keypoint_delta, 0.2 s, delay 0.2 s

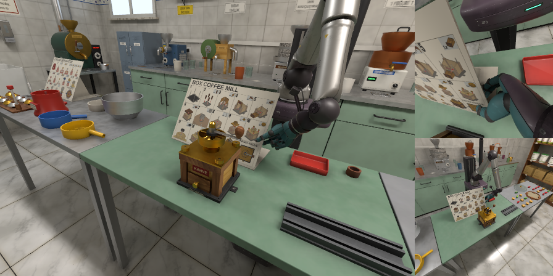R 212 317 632, -81 56 17, 49 50 71, 24, tips 15 27 124, 23 66 125, 6 66 125, -10 40 64, -22 40 57. Base. Camera 419, 2 45 89, 100 -4 0

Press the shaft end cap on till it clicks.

R510493498492491488509509513t500490500i500510500m500511500r500500502l500500502 B500500500
